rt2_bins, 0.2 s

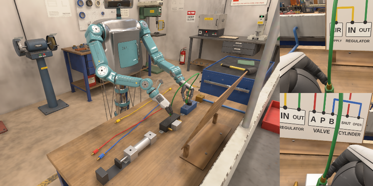R 630 -163 100, 20 46 -86, 90 -44 -2, 3, tips 14 34 124, 16 59 126, 7 45 62. L 630 34 102, 25 -55 -79, -90 -44 3, 4, tips 14 -33 124, 16 -60 126, 6 -45 62. Base. Camera 1094 -918 653, -62 66 -44, 74 68 -2

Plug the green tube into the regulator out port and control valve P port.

0 128 128 119 128 128 128 255 128 128 128 128 128 128 128 128 128 128 127 120 128 128 128 255 128 128 128 128 128 128 128 128 128 128 128 128
